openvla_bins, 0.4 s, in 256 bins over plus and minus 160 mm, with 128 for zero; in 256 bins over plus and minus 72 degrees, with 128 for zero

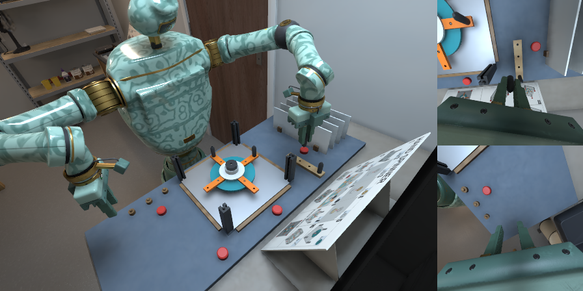R -276 157 574, 14 75 65, 31 59 -75, 30. L 276 -22 711, 13 76 64, 94 -30 16, 14. Base. Camera 1452, -13 -75 -65

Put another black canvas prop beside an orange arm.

128 128 128 128 128 128 70 47 143 113 131 146 142 1 128 128 128
